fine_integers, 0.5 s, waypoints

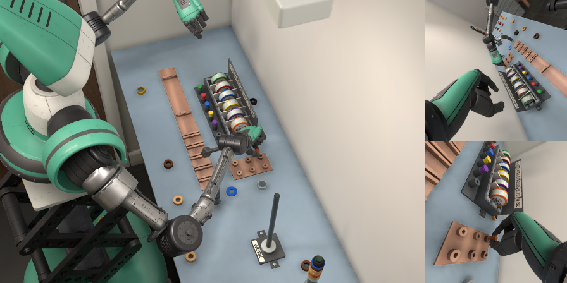R 572 -167 45, 43 -24 -87, 49 87 1, 1, tips 15 34 124, 16 56 125, 6 44 65, -10 41 57, -22 41 52. L 541 183 285, 40 -7 -91, 17 98 0, 16, tips 15 -25 124, 15 -68 126, 6 -44 74, -10 -40 66, -21 -39 60. Base. Camera -47 -1054 1540, 27 53 -80, 89 -46 0
57180,-16744,4459,6789,25532,-1668,83,1498,3425,12384,1599,5630,12549,628,4387,6472,-980,4094,5743,-2166,4079,5207,54057,18329,28524,2349,27170,-565,1564,1527,-2535,12427,1504,-6830,12565,623,-4369,7391,-979,-4022,6564,-2096,-3866,5980,0,0,0

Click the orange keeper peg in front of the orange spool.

52958,-9283,8233,4086,26030,-579,0,1823,6099,11232,2134,2888,11197,626,4433,6305,-977,4198,5625,-2169,4185,5084,54046,18331,28528,2348,27169,-565,1562,1547,-2564,12424,1481,-6806,12562,612,-4329,7368,-986,-4020,6541,-2062,-3861,5983,0,-7,-2
